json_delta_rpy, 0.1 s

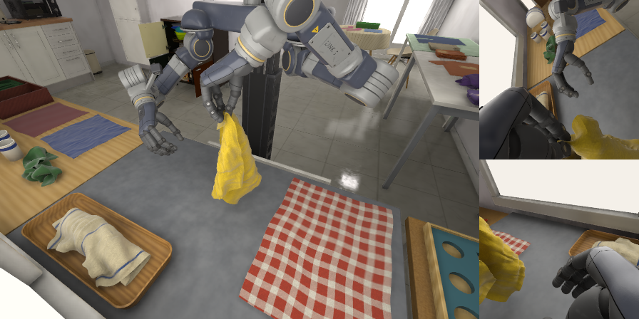R 495 -20 991, -20 68 -71, 96 28 0, 38, tips 15 20 124, 21 73 125, 4 73 125, -13 74 122, -28 76 109. L 505 157 1137, 0 0 -100, -17 99 0, 0, tips 13 -40 125, 20 -52 126, 4 -50 127, -13 -47 122, -28 -49 109. Base. Camera 880 383 1364, -69 -34 -64, -46 89 1

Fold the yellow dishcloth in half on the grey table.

{"right": {"position": {"x": 5.2, "y": 15.8, "z": 1.3}, "rotation": {"roll": 0.3, "pitch": -0.1, "yaw": 5.2}}}
